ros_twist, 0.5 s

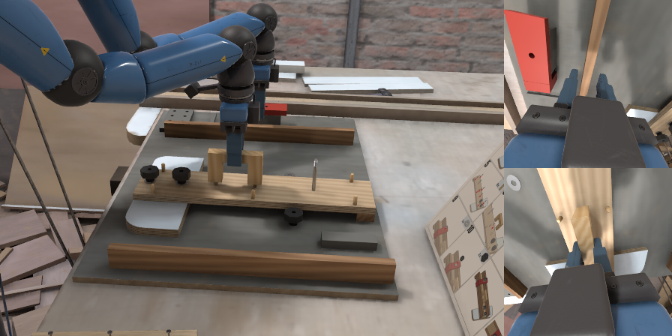R 409 237 912, 0 0 -100, 13 -99 0, 21. L 391 545 894, 0 0 -100, 16 -99 0, 35. Base. Camera 654 -749 1411, -19 87 -46, 98 22 2

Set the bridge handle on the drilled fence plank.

right_twist: {linear: {x: 0.001, y: -0.001, z: -0.024}, angular: {x: 0.00, y: 0.00, z: 0.02}}
right_gripper: {position: 0.034}
left_twist: {linear: {x: 0.000, y: 0.000, z: 0.000}, angular: {x: 0.00, y: 0.00, z: 0.00}}
left_gripper: {position: 0.035}
cmd_vel: {linear: {x: 0.000, y: 0.000}, angular: {z: 0.000}}
